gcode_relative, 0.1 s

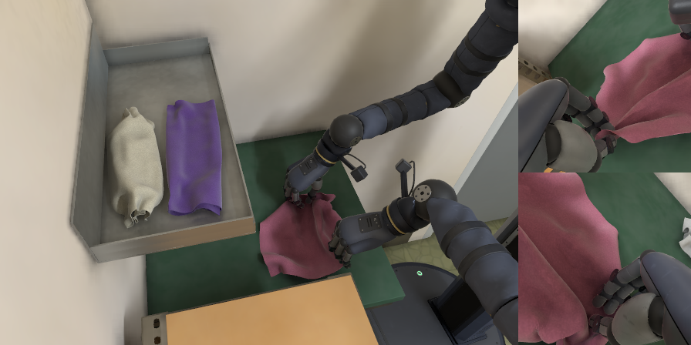R 442 -238 16, -9 -1 -100, 100 5 -9, 7, tips 15 36 125, 21 58 125, 4 58 125, -13 58 122, -28 60 110. L 423 -52 85, 5 -1 -100, -96 28 -5, 0, tips 15 -44 121, 19 -58 124, 4 -55 124, -12 -52 122, -28 -54 109. Camera 713 286 818, -18 -62 -76, -96 28 -1

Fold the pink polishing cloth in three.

T1 G91 G1 X-0.1 Y-0.3 Z-1.1 A0.0 B0.0 C0.0 S6.7
